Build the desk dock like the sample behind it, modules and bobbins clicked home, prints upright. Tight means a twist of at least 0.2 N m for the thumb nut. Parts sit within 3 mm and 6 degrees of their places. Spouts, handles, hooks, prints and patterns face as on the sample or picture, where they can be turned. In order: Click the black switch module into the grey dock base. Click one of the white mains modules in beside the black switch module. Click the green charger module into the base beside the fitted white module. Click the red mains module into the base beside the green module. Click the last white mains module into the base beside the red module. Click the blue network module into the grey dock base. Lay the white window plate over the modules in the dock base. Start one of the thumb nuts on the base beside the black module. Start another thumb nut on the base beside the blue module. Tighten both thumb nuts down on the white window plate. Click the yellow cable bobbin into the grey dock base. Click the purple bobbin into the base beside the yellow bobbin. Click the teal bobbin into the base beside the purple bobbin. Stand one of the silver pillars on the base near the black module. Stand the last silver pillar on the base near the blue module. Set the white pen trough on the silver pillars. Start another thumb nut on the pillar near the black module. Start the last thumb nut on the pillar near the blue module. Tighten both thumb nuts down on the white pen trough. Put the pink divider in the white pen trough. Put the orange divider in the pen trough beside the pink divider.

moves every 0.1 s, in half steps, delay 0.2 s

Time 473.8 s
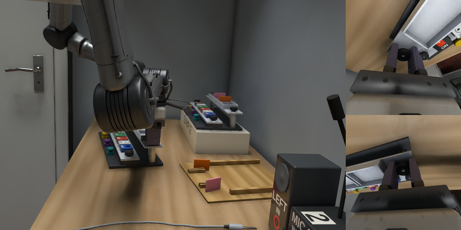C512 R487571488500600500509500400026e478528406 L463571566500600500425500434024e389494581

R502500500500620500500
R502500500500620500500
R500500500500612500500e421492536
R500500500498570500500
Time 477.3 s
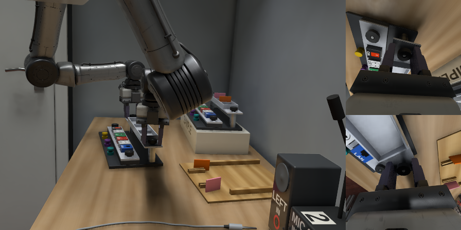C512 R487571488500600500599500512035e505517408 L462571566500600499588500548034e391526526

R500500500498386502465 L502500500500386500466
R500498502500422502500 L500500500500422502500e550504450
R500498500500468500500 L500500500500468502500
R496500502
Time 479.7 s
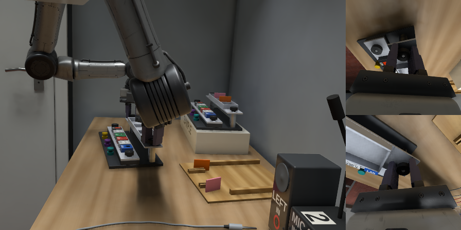C512 R487571488500600500587500451026e494522406 L463571566500600500599500487024e385520542

R500500500500616498500 L498500496500618500500
R500500500500620500500e419520506 L498500496500620500500
R498500500500620500500 L498500496500620500500
R498500500500616500500 L498500498500616500500
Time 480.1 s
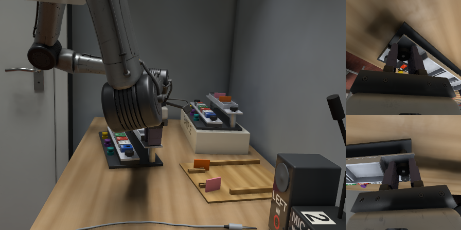C512 R487571488500600500538500408025e481527406 L463571566500600500570500429024e383512556

R500500500500460500500 L500500500500460500500
hold
R504500496500454500500
hold
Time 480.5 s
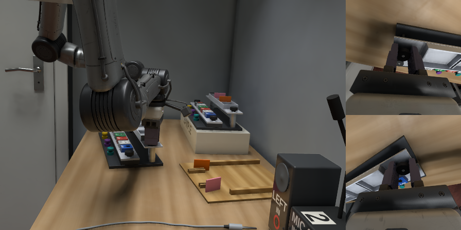C512 R487571488500600500507500400025e472529408 L463571566500600500542500409024e384506566

hold
R504500498500506500500
R506500496500512500500 L502500498
R504500496500510500500
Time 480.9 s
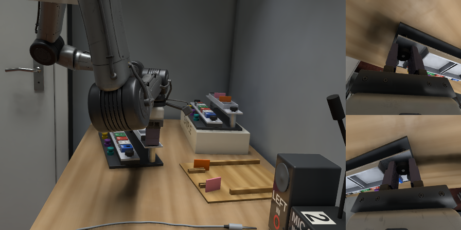C512 R487571488500600500512500401025e475528407 L463571566500600500549500413024e383508562

hold
R504500496
hold
L502500498500508500500
L500500496500550500500
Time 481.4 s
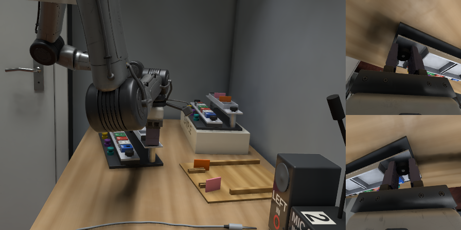C512 R487571488500600500507500400024e474528407 L463571566500600500549500413024e383508562

L500500496500594500500
L500500496500618500500e515454563
L500500496500622500500
L500500496500622500500
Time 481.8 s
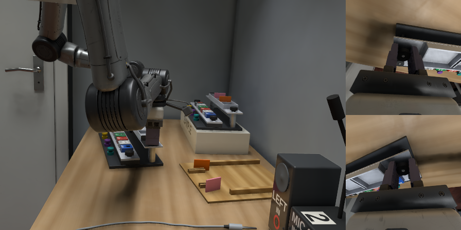C512 R487571488500600500507500400024e474528407 L463571566500600500517500401024e384504569

L500500496500612502500
L500500498500570502500
L500500498500526500500
hold
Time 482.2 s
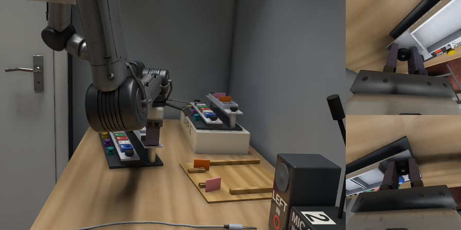C512 R487571488500600500507500400024e474528407 L463571566500600500435500424024e388495580

hold
L500500498500500500510
hold
hold
hold
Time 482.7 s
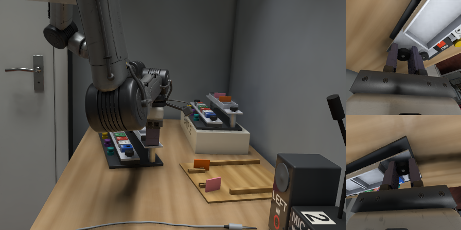C512 R487571488500600500506500400024e474528407 L463571566500600500426500433024e389493582

hold
hold
L502500498500492500500
L502500498500452500500
